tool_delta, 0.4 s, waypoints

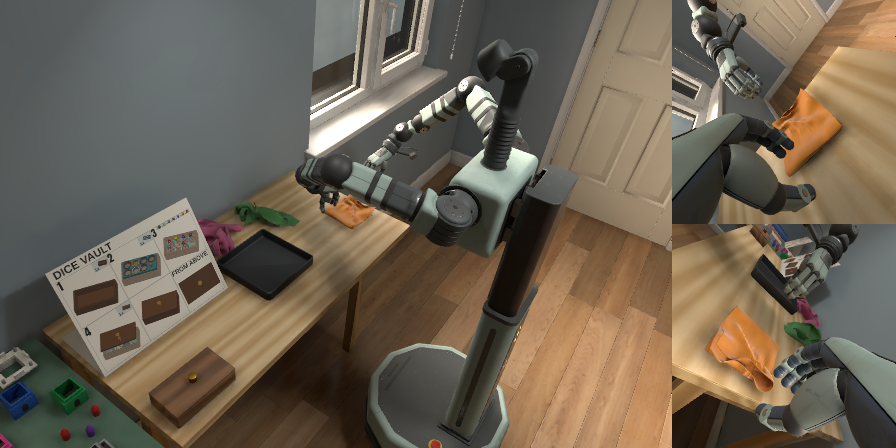R 220 1100 1680, -15 98 -12, -81 -19 -55, 31, tips 13 17 104, 18 61 105, 3 61 105, -10 61 102. L 58 1087 1475, 4 100 5, -61 7 -79, 40, tips 13 -13 104, 20 -65 105, 5 -66 105, -8 -34 55. Base. Camera 1194, 5 62 79, 100 -8 0

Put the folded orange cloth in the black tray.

R500500500500500500499t500500500i500500500m500501500r500500500 L493418561499500512501t500500500i500500500m500500500r500500500
